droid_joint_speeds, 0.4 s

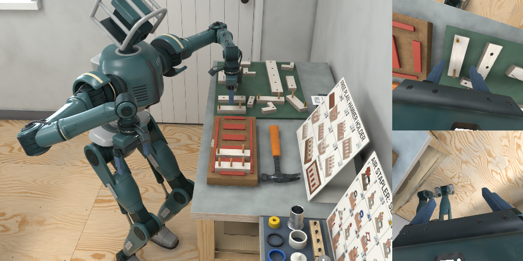R joints 108 78 -84 121 -75 107 -134, 344 -338 1042, 0 0 -100, 0 -100 0, 110. L joints 86 86 -80 136 93 -94 -99, 299 324 944, 1 1 -100, -52 86 1, 58. Torso joints 353. Base. Camera 1162 -1087 1899, -50 66 -56, 81 59 -3

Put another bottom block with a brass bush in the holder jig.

[0.00, 0.00, 0.00, 0.00, 0.00, 0.00, 0.00, 0.00, -0.11, 0.01, -0.07, -0.01, -0.11, 0.14, -0.01, 0.48, 0.000, 0.000, 0.000, 0.000]
